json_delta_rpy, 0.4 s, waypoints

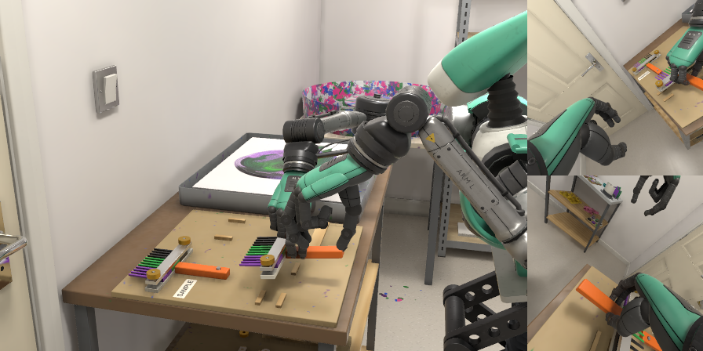R 449 263 87, -2 1 -100, -1 100 1, 18, tips 15 31 124, 23 64 125, 5 64 125, -9 40 61, -21 40 55. L 368 500 219, 0 0 -100, -100 0 0, 36, tips 15 -21 124, 24 -73 125, 6 -73 125, -10 -40 66, -22 -39 59. Base. Camera 243 1273 577, 25 -91 -32, -96 -26 0

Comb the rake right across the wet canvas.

{"right": {"position": {"x": 19.8, "y": -78.1, "z": 29.2}, "rotation": {"roll": 0.8, "pitch": 3.1, "yaw": -8.5}, "grip": 0.03, "thumb": {"thumb_x": 3.4, "thumb_y": 31.8, "thumb_z": -14.1}, "index": {"index_x": -1.9, "index_y": -16.8, "index_z": -5.8}, "middle": {"middle_x": -0.2, "middle_y": -16.5, "middle_z": -7.9}, "ring": {"ring_x": 0.0, "ring_y": 0.6, "ring_z": -2.8}, "little": {"little_x": 0.0, "little_y": 0.7, "little_z": -1.7}}, "left": {"position": {"x": 0.3, "y": 0.2, "z": 0.5}, "thumb": {"thumb_x": -0.2, "thumb_y": 0.2, "thumb_z": 0.0}, "middle": {"middle_x": 0.0, "middle_y": -0.1, "middle_z": 0.0}, "ring": {"ring_x": -0.1, "ring_y": -0.8, "ring_z": -0.6}, "little": {"little_x": 0.1, "little_y": 0.0, "little_z": 0.1}}, "base": {"forward": -0.1, "left": 0.3, "turn_left": 0.0}}
